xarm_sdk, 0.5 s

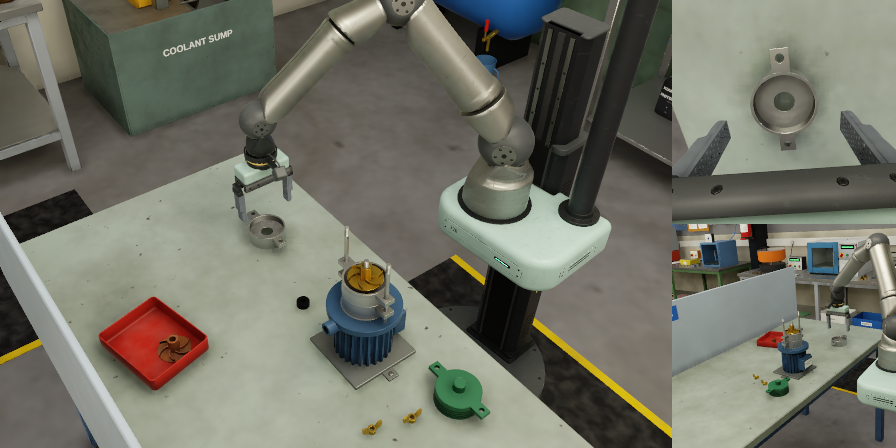R 449 -312 98, -1 0 -100, 100 -7 -1, 106. Base. Camera 1121 710 1117, -49 -57 -66, -76 65 1
arm.set_servo_cartesian([449.2, -312.5, 97.9, -179.6, -0.1, 86.0])
arm.set_gripper_position(818)
base.move(0.0, 0.0, 0.0)

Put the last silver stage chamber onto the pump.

arm.set_servo_cartesian([449.1, -314.8, 72.1, -179.7, 0.1, 86.0])
base.move(0.0, -0.1, 0.0)
